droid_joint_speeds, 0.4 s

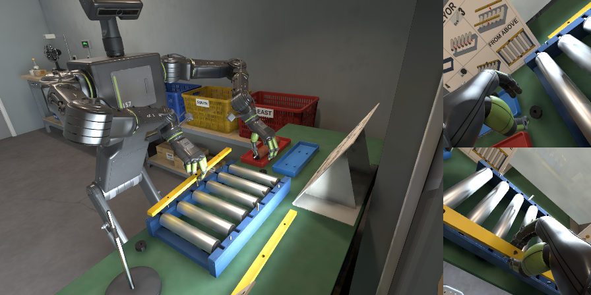R joints 87 17 -111 126 40 -87 117, 367 -3 108, -2 3 -100, 100 2 -2, 17, tips 13 30 125, 24 61 125, 7 62 125, -10 43 56, -22 41 51. L joints 77 63 -99 117 38 -58 72, 478 262 98, 1 1 -100, -100 -2 -1, 43, tips 15 -18 124, 24 -76 125, 7 -77 126, -10 -40 66, -21 -39 60. Torso joints 456. Base. Camera 916 -529 562, -57 70 -43, 79 61 -6

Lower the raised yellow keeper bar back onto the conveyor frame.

[-0.05, 0.01, -0.04, -0.02, -0.08, 0.03, 0.01, 0.98, 0.000, 0.000, 0.000, 0.000, 0.000, 0.000, 0.000, 0.000, 0.000, 0.000, 0.000, 0.000, 0.000, 0.000, 0.000, 0.00, 0.00, 0.00, 0.00, 0.00, 0.00, 0.00, 0.55, 0.000, 0.000, 0.000, 0.000, 0.000, 0.000, 0.000, 0.000, 0.000, 0.000, 0.000, 0.000, 0.000, 0.000, 0.000, 0.000, 0.000, 0.000, 0.000]
